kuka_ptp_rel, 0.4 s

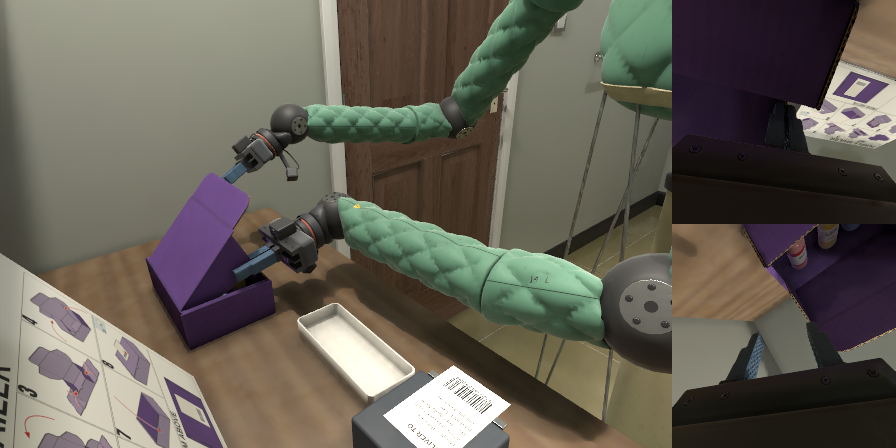R joints -5 43 2 110 45 -39 19, 743 -498 166, 85 20 -48, -4 95 31, 56. L joints 35 -4 -76 76 -48 -89 94, 753 -251 97, 95 27 -17, -28 96 -5, 2. Torso joints 881. Base. Camera 804 373 451, -31 -85 -42, -93 37 -6

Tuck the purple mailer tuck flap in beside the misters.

R: PTP_REL {A1 14.71, A2 -5.12, A3 -1.55, A4 3.30, A5 -4.00, A6 -35.27, A7 37.48}
L: PTP_REL {A1 0.01, A2 0.01, A3 0.01, A4 0.10, A5 -0.01, A6 -0.06, A7 -0.08}
L: GRIP(0.0)
SET_base({forward 0.0, left 0.0, turn_left -0.04})
